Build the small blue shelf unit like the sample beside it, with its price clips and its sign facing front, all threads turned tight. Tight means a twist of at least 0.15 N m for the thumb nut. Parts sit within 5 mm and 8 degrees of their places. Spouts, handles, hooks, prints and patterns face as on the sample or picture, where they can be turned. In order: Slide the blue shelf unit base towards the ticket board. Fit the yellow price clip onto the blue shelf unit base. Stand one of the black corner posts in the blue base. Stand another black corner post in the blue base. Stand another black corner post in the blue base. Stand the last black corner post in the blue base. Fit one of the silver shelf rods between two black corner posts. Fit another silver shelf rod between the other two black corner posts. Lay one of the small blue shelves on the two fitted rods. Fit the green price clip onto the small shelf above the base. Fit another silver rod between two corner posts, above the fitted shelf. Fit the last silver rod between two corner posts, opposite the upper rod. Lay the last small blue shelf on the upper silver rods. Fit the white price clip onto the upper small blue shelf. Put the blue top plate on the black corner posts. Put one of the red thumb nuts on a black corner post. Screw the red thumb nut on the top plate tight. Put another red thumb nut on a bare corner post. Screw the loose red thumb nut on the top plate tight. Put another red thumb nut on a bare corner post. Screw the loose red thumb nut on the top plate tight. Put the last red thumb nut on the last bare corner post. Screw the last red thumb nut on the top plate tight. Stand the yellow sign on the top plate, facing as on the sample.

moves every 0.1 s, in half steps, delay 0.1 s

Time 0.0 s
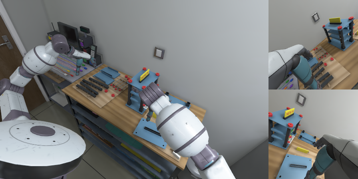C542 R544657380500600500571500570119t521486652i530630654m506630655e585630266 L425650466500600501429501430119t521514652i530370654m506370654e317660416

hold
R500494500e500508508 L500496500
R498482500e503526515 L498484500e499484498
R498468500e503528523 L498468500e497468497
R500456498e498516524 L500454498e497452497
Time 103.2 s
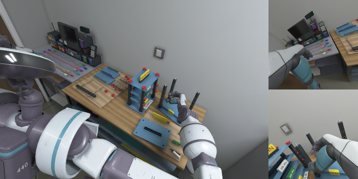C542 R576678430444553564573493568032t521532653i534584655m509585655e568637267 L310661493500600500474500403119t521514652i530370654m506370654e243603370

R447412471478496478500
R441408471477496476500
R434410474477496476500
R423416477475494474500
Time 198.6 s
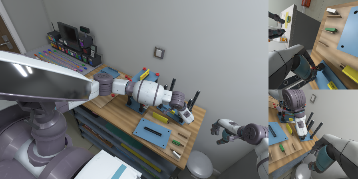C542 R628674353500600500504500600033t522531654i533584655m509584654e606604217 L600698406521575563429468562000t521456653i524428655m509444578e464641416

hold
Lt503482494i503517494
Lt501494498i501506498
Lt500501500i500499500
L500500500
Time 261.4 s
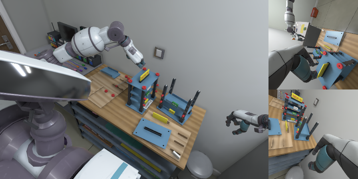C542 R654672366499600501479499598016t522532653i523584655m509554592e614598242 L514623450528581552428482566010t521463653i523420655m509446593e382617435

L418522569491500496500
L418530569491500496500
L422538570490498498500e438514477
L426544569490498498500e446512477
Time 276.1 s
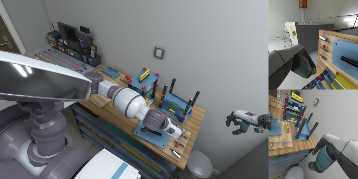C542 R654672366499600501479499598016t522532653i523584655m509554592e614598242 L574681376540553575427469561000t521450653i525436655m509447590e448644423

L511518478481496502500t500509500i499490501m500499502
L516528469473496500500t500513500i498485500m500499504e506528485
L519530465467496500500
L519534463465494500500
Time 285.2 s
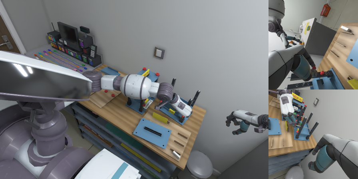C542 R654672366499600501479499598016t522532653i523584655m509554592e614598242 L594680400539581545424501564001t522457653i525428655m509445579e447642424

hold
hold
hold
hold
L501500504500504500500
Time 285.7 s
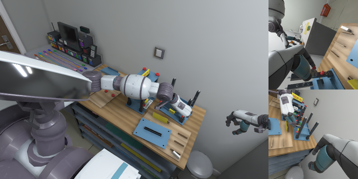C542 R654672366499600501479499598016t522532653i523584655m509554592e614598242 L594680399539580545424501564001t522457653i525428655m509445579e447642424

L504500509500506500500
L507500512500504500500
L508500510
L506498508
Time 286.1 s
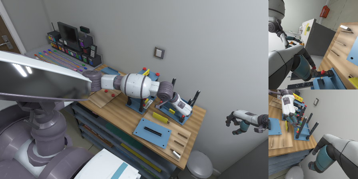C542 R654672366499600501479499598016t522532653i523584655m509554592e614598242 L595680401540580544425501567001t522457653i525428655m509445579e447642424

hold
L500500500
hold
hold
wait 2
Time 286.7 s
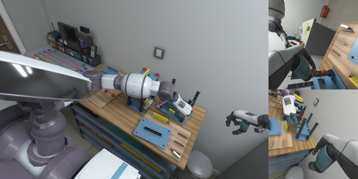C542 R654672366499600501479499598016t522532653i523584655m509554592e614598242 L596680402540580544425501567001t522457653i525428655m509445579e447641424

L508500510
L518500519
L523498524
L522500522
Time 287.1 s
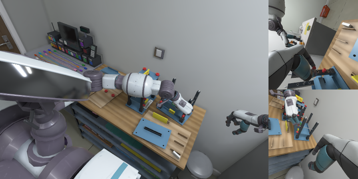C542 R654672366499600501479499598016t522532653i523584655m509554592e614598242 L598680404540580544425501567001t522457653i525428655m509445579e449641424

L513500513
hold
hold
hold
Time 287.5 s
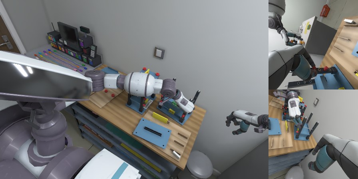C542 R654672366499600501479499598016t522532653i523584655m509554592e614598242 L601680407540580544425501567001t522457653i525428655m509445579e451640423

Lt503485495i502514495
Lt501495499i500505499
Lt500501500i500499500
hold
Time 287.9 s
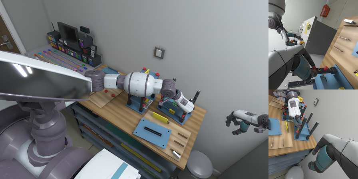C542 R654672366499600501479499598016t522532653i523584655m509554592e614598242 L601680407540580544425501567002t522458653i524427655m509445579e451640423

Lt500501500
Li500499500
Lt500503500i499497500
Lt500507500i499492500m500500502
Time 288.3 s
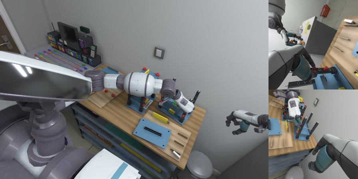C542 R654672366499600501479499598016t522532653i523584655m509554592e614598242 L600680407540580544425501567004t522460653i524425655m509445579e451640423

Lt500507500m500500505
Lt500504500m500503507
Lm500501509
Lm500499506
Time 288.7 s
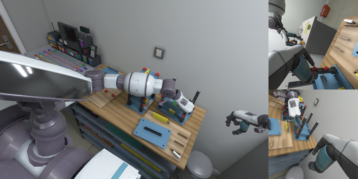C542 R654672366499600501479499598016t522532653i523584655m509554592e614598242 L600680407540580544425501567014t521466653i523418655m509447585e451640423

L497500497m500499505
L483500484
L471500468m500500503
L464500463
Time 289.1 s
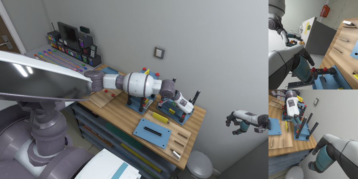C542 R654672366499600501479499598016t522532653i523584655m509554592e614598242 L598680405540580544425501567014t521466653i523418655m509446591e450641423

L467498465
L478500480
L494502492
hold
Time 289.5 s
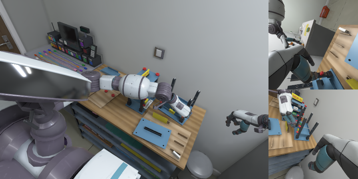C542 R654672366499600501479499598016t522532653i523584655m509554592e614598242 L592680399541580544425501567014t522466653i523418655m509445592e445643425

hold
hold
hold
L470482505498496500500t500503500i499497500e474488512
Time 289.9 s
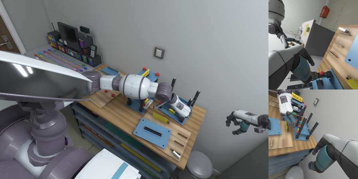C542 R654672366499600501479499598016t522532653i523584655m509554592e614598242 L593680399540580544425501567014t522466653i523418655m509445592e445643424

L438464510494490501500t500507500i499493499
L416450515492488500500t500510500i498491499
L406448515492486500500t500511500i499489500
L403444518492484500500t500511500i499489500
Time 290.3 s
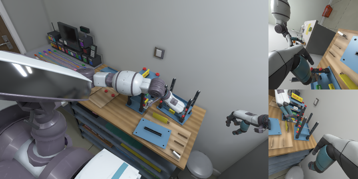C542 R654672366499600501479499598016t522532653i523584655m509554592e614598242 L579673401538582543421504561025t521474653i522410654m509445592e436641428

L403444518492484500500t500512500i500489500
L405446518492482500500t500512500i500489500
L403448520492482500500t500512500i500489500e414474516
L402448524491482502500t500512500i500488500
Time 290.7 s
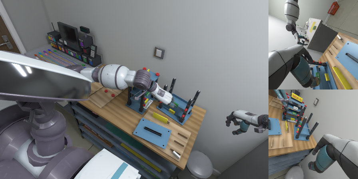C542 R654672366499600501479499598016t522532653i523584655m509554592e614598242 L559661404533584543414508551046t521488653i522397655m509445592e417638432

L401448528491482502500t500511500i500489500
L402450530490480500500t500511500i500489500
L402454532490480500500t500509500i500491500
L403458536489478502500t500506500
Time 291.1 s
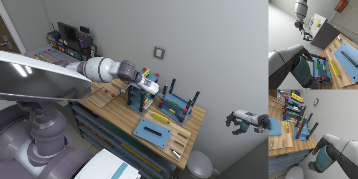C542 R654672366499600501479499598016t522532653i523584655m509554592e614598242 L537650410528587541408512538067t521502653i521382655m509445592e398633434

L403460543489478502500e403468491
L405468553487476501500e400470486
L409476563486474499500e402476481
L417492573485470501500e409486478
